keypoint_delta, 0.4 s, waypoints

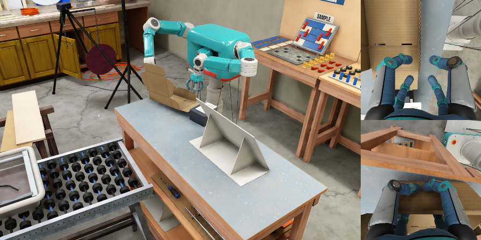R -165 1037 1972, 16 97 -17, 99 -16 1, 12, tips 0 -12 118, 13 0 120, 0 13 117, -12 0 119. L 89 945 1849, -15 97 17, 5 -16 99, 46, tips 0 30 123, 30 0 123, 0 -30 123, -30 0 123. Base. Camera 1067, 0 54 84, 100 0 0

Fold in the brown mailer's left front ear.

R501510500513499501489502501t500511494i473500482m500484491r522500485 L495551472494496507494499508t500500500i500500500m500500500r500500500 B500500500
